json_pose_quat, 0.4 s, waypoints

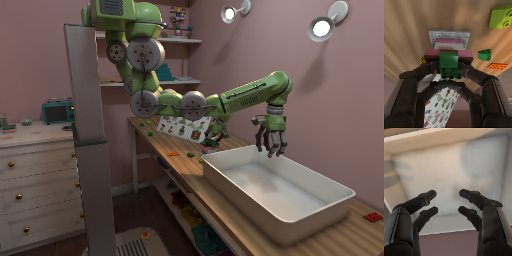R 482 -430 215, 0 0 -100, 14 99 0, 41, tips 18 -28 147, 18 29 147, -18 28 146, -18 -28 146. L 518 24 98, 0 54 -84, -100 -2 -1, 25, tips 18 21 146, 18 -20 146, -18 -5 141, -18 5 141. Base. Camera -176 -1011 562, 46 84 -31, 88 -47 3
{"right": {"position": [0.482, -0.430, 0.215], "rotation": [0.001, -0.069, -0.998, 0.001], "gripper": 0.041, "thumb": [0.018, -0.028, 0.147], "index": [0.018, 0.029, 0.147], "middle": [-0.018, 0.028, 0.146], "ring": [-0.018, -0.028, 0.146]}, "left": {"position": [0.518, 0.024, 0.098], "rotation": [0.200, -0.688, 0.669, 0.197], "gripper": 0.025, "thumb": [0.018, 0.021, 0.146], "index": [0.018, -0.020, 0.146], "middle": [-0.018, -0.005, 0.141], "ring": [-0.018, 0.005, 0.141]}, "base": [0.000, 0.000, 0.000]}

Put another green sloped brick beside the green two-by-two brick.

{"right": {"position": [0.482, -0.431, 0.215]}, "left": {"position": [0.517, 0.025, 0.096], "rotation": [0.204, -0.688, 0.668, 0.197], "gripper": 0.030, "thumb": [0.018, 0.024, 0.146], "index": [0.018, -0.023, 0.147], "middle": [-0.018, -0.008, 0.142], "ring": [-0.018, 0.007, 0.142]}}
